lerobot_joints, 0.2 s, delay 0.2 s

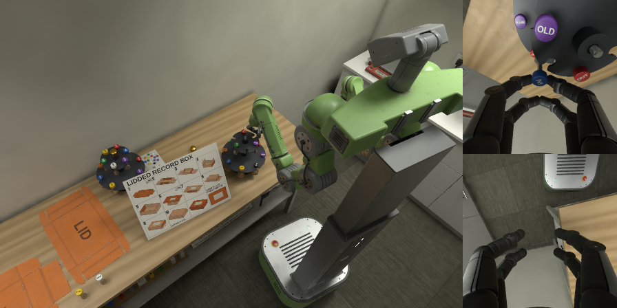R joints 13 -32 56 94 105 165 2, 373 -265 147, 0 0 -100, 0 100 0, 46, tips 18 -31 146, 18 31 147, -18 31 147, -18 -31 147. L joints 4 -21 45 108 138 144 3, 458 162 217, 34 -22 -91, 55 83 0, 16, tips 19 15 145, 18 -17 146, -18 -5 141, -18 5 141. Torso joints 783. Base. Camera -383 772 1324, 54 -30 -79, -44 -90 4
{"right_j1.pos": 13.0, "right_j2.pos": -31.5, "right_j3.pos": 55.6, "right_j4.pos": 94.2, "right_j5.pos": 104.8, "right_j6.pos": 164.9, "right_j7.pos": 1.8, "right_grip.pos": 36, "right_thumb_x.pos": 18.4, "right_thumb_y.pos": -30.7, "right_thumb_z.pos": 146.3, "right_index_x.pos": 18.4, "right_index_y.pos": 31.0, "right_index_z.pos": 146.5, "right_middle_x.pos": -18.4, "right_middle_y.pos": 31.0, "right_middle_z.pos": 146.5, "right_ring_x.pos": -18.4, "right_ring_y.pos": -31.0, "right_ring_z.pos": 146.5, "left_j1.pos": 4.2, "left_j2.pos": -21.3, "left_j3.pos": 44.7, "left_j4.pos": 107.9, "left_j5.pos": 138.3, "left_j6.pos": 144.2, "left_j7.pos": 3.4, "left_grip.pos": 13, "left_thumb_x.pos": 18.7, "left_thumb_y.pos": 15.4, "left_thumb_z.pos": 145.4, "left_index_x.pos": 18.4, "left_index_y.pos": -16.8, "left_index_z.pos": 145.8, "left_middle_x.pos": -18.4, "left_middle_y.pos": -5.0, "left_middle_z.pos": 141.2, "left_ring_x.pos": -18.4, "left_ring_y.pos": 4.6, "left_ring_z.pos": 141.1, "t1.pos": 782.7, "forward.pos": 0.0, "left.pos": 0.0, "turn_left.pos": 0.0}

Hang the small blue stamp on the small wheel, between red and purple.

{"right_j1.pos": 13.1, "right_j2.pos": -31.5, "right_j3.pos": 55.6, "right_j4.pos": 94.2, "right_j5.pos": 104.8, "right_j6.pos": 164.9, "right_j7.pos": 1.8, "right_grip.pos": 37, "right_thumb_x.pos": 18.4, "right_thumb_y.pos": -30.9, "right_thumb_z.pos": 146.3, "right_index_x.pos": 18.4, "right_index_y.pos": 31.4, "right_index_z.pos": 146.6, "right_middle_x.pos": -18.4, "right_middle_y.pos": 31.4, "right_middle_z.pos": 146.6, "right_ring_x.pos": -18.4, "right_ring_y.pos": -31.4, "right_ring_z.pos": 146.6, "left_j1.pos": 8.3, "left_j2.pos": -22.2, "left_j3.pos": 45.3, "left_j4.pos": 107.5, "left_j5.pos": 139.3, "left_j6.pos": 144.8, "left_j7.pos": -0.5, "left_grip.pos": 1, "left_thumb_x.pos": 18.7, "left_thumb_y.pos": -14.0, "left_thumb_z.pos": 129.6, "left_index_x.pos": 18.4, "left_index_y.pos": 24.4, "left_index_z.pos": 120.3, "left_middle_x.pos": -18.4, "left_middle_y.pos": 21.8, "left_middle_z.pos": 123.9, "left_ring_x.pos": -18.4, "left_ring_y.pos": -21.5, "left_ring_z.pos": 123.7, "t1.pos": 782.7, "forward.pos": 0.0, "left.pos": 0.0, "turn_left.pos": 0.0}
